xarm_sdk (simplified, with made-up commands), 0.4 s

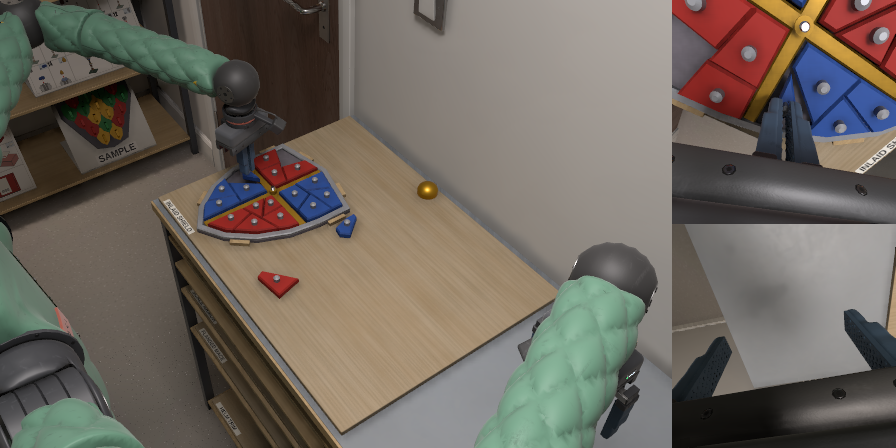R 622 -582 272, 0 0 -100, 0 100 0, 110. L 641 265 62, 0 0 -100, -96 -28 0, 6. Base. Camera 82 -834 1084, 42 58 -70, 81 -59 -1
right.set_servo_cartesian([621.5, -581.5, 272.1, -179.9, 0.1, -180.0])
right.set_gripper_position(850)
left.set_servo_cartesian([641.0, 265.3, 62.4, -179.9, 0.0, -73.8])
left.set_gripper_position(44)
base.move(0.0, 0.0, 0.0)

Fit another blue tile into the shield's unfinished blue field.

right.set_servo_cartesian([621.6, -581.5, 272.1, -179.9, 0.1, -180.0])
left.set_servo_cartesian([640.8, 265.6, 49.1, -179.9, 0.0, -74.1])
left.set_gripper_position(0)
base.move(0.0, -0.1, 0.0)
